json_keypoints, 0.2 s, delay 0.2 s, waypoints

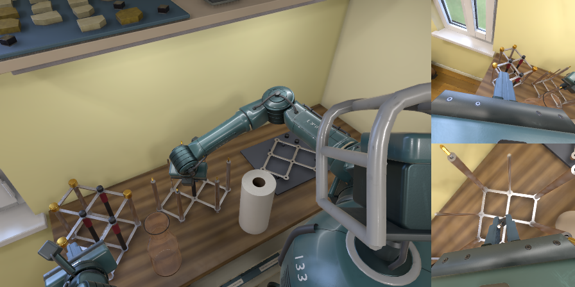R 536 -207 127, 19 -39 -90, -90 -44 0, 14. L 537 205 317, 82 -30 -49, -34 -94 1, 0. Base. Camera 123 308 906, 38 -62 -69, -85 -52 -1
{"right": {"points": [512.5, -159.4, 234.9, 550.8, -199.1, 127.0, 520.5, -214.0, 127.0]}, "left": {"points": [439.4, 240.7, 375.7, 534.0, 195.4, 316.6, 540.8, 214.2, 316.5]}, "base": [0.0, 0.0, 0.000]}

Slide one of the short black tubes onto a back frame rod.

{"right": {"points": [512.7, -159.3, 217.3, 548.1, -200.5, 109.4, 523.3, -212.4, 109.3]}, "left": {"points": [439.3, 240.8, 376.4, 534.0, 195.5, 317.4, 540.8, 214.3, 317.2]}, "base": [0.2, 0.6, 0.001]}
